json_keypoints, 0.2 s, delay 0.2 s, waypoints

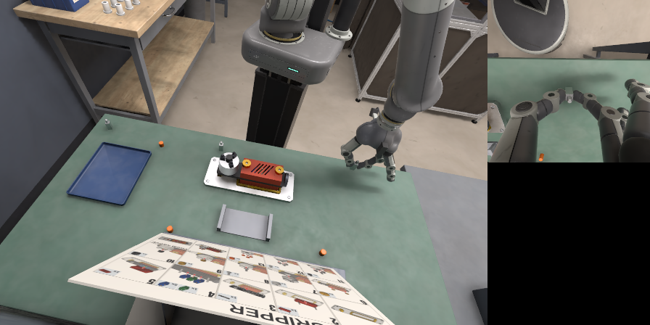R 225 388 63, 0 0 -100, -27 96 0, 8, tips 0 -16 176, 30 106 170, 0 15 178, -30 107 171. Base. Camera 817 231 641, -56 -22 -80, -47 88 9
{"arm": {"points": [224.5, 387.8, 182.7, 228.7, 374.6, 62.7, 221.1, 401.6, 62.7], "thumb": [0.0, -16.3, 175.6], "index": [30.3, 106.0, 169.9], "middle": [0.0, 15.1, 177.8], "ring": [-30.3, 107.1, 170.6]}, "base": [0.0, 0.0, 0.000]}

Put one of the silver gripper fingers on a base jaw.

{"arm": {"points": [274.7, 308.1, 213.9, 277.5, 298.6, 93.9, 272.1, 317.9, 93.9], "thumb": [0.0, -4.3, 170.6], "index": [30.3, 96.1, 175.0], "middle": [0.0, -4.9, 168.7], "ring": [-30.3, 103.1, 172.6]}}
